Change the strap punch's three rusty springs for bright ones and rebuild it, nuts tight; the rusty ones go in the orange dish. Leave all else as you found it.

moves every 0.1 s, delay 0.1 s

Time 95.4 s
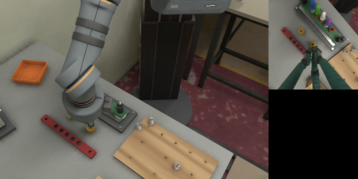C550 R463663352491597524559486580011e490556377

R497510503
R497511503
R499509502
R500505502
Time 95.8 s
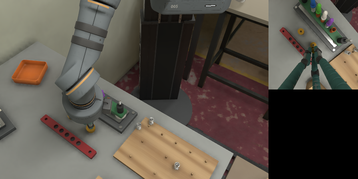C550 R462666353491597524559485580011e489558377

hold
hold
hold
R500504500
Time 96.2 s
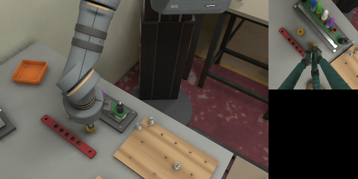C550 R462667354491597524559486580011e489559377

R500508500
R500507501
R500504501500500500517
R500502501
